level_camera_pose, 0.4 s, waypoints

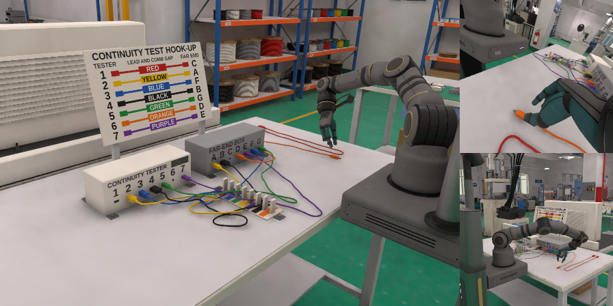R 372 473 1307, 34 90 -27, -62 0 -79, 10, tips 13 23 105, 13 56 105, 5 36 62. Base. Camera 525, 1 37 93, 100 -3 0
R593618577534590473438500421010t500500500i500500500m500500500 B500500500

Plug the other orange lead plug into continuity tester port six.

R594628575534590473438500421011m500500499
